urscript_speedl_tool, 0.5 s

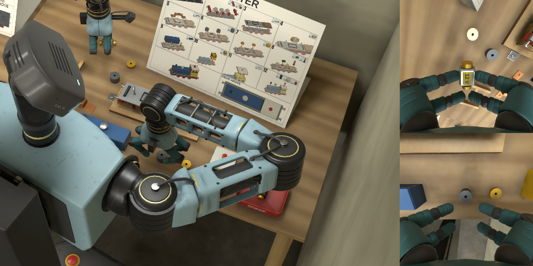R -20 1408 831, 0 100 -1, 93 -1 -36, 36, tips 19 -26 110, 19 26 111, -19 25 110, -19 -26 110. L -185 1385 1155, 0 100 0, 4 0 -100, 19, tips 19 18 109, 19 -17 109, -19 -9 105, -19 11 106. Base. Camera 1459, 5 84 54, 100 -6 0

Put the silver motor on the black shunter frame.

speedl(in_tool([0.000, 0.000, 0.001, 0.00, 0.00, 0.00]), a=5) # right
rq_move(173) # right
set_thumb([0.000, 0.000, 0.000]) # right
set_index([0.000, 0.000, 0.000]) # right
set_middle([0.000, 0.000, 0.000]) # right
set_ring([0.000, 0.000, 0.000]) # right
speedl(in_tool([0.059, 0.138, -0.035, 0.01, 0.01, -1.76]), a=5) # left
rq_move(248) # left
set_thumb([0.000, 0.000, 0.000]) # left
set_index([0.000, 0.000, 0.000]) # left
set_middle([0.000, 0.002, 0.000]) # left
set_ring([0.000, 0.000, 0.000]) # left
set_base([0.000, 0.000, 0.000])
